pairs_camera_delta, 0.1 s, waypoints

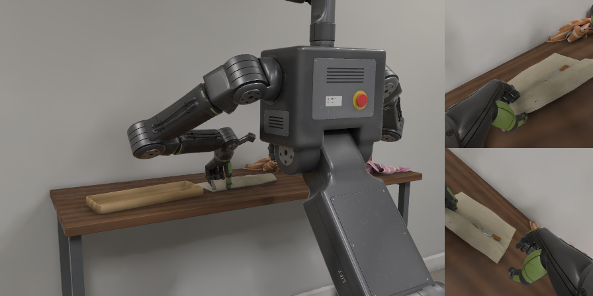R 216 37 1584, -5 99 10, -60 -11 79, 44, tips 15 18 124, 21 76 125, 4 77 125, -13 77 121, -27 78 109. L 12 130 1476, 18 93 32, 48 20 -86, 21, tips 16 -32 124, 21 -72 125, 4 -63 126, -13 -63 121, -28 -65 109. Base. Camera 376, 0 -99 -16

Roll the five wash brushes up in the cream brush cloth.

R: position x=-13 y=+9 z=+4 rotation rx=-0.4 ry=-0.5 rz=+0.5 grip=-3 thumb thumb_x=+0 thumb_y=+3 thumb_z=+0 index index_x=+0 index_y=-3 index_z=+0 middle middle_x=+1 middle_y=-2 middle_z=+0 ring ring_x=+0 ring_y=-5 ring_z=+0 little little_x=+0 little_y=-3 little_z=+0 | L: position x=+1 y=+1 z=-1 rotation rx=-0.2 ry=+0.1 rz=-0.2 grip=-14 thumb thumb_x=-1 thumb_y=-10 thumb_z=-3 index index_x=+0 index_y=+2 index_z=+0 middle middle_x=+1 middle_y=+6 middle_z=-1 ring ring_x=+0 ring_y=+0 ring_z=+0 little little_x=+0 little_y=+0 little_z=+0 | base forward=+0 left=+0 turn_left=+0.0
